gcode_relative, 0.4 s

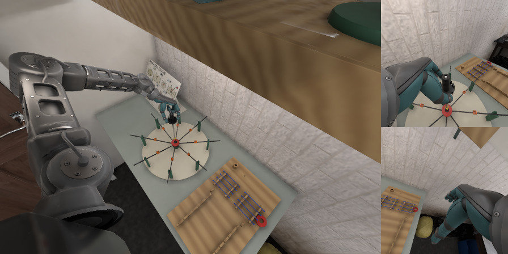R 362 -49 1300, 0 0 -100, 100 0 0, 96, tips 15 -12 123, 21 106 124, 4 106 125, -13 107 122. L 314 589 1059, -4 -51 -86, -100 7 0, 28, tips 15 -16 124, 15 -73 126, 6 -45 65, -10 -43 58. Base. Camera 190 70 1642, 25 58 -78, 92 -40 0

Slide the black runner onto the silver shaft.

T2 G91 G1 X-0.1 Y0.2 Z-81.0 A0.0 B0.0 C0.0 S12.4
T2 M100 (thumb) 1.3 -3.0 0.0
T2 M100 (index) 0.4 3.2 -0.9
T2 M100 (middle) 0.0 0.0 -1.1
T2 M100 (ring) 0.0 0.0 -1.1
